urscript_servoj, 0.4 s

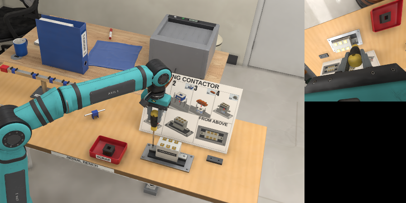R joints 36 0 88 0 91 -39, 543 -358 214, 0 -1 -100, -5 100 -1, 31. Camera -531 -771 1230, 72 29 -63, 41 -91 6
servoj([0.6367, 0.0068, 1.5436, -0.0064, 1.5815, -0.6862])
rq_move(183)

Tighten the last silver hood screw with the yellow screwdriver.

servoj([0.6390, 0.0123, 1.5366, -0.0033, 1.5884, -1.7748])
rq_move(205)
